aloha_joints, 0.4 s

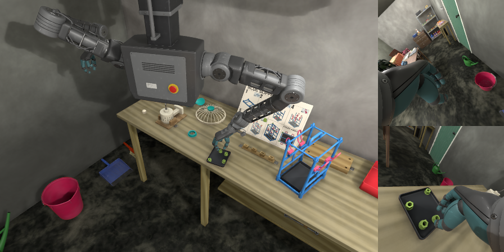R joints 9 81 -82 122 -95 26 90, 96 -262 42, 0 0 -100, -32 95 0, 24, tips 15 27 124, 24 66 126, 6 67 125, -10 40 66. L joints 43 144 -54 140 108 -101 166, 113 522 453, -1 1 -100, 95 -30 -1, 26, tips 15 -26 124, 24 -68 126, 6 -67 125, -10 -40 66. Torso joints 515. Base. Camera -968 -420 1078, 74 25 -63, 29 -96 -3
[0.744, 2.520, -0.942, 2.448, 1.882, -1.762, 2.893, 0.28, 0.015, -0.026, 0.124, 0.024, -0.068, 0.126, 0.006, -0.067, 0.125, -0.010, -0.040, 0.066, 0.157, 1.412, -1.430, 2.127, -1.651, 0.450, 1.564, 0.25, 0.015, 0.027, 0.124, 0.024, 0.066, 0.126, 0.006, 0.067, 0.125, -0.010, 0.040, 0.066, 0.515, 0.000, 0.000, 0.000]

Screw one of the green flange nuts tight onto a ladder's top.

[0.744, 2.520, -0.942, 2.448, 1.882, -1.762, 2.893, 0.28, 0.015, -0.025, 0.124, 0.024, -0.068, 0.126, 0.006, -0.068, 0.125, -0.010, -0.041, 0.065, 0.150, 1.374, -1.434, 2.082, -1.649, 0.443, 1.548, 0.25, 0.015, 0.027, 0.124, 0.024, 0.066, 0.125, 0.006, 0.067, 0.125, -0.010, 0.040, 0.066, 0.515, 0.000, 0.000, 0.000]
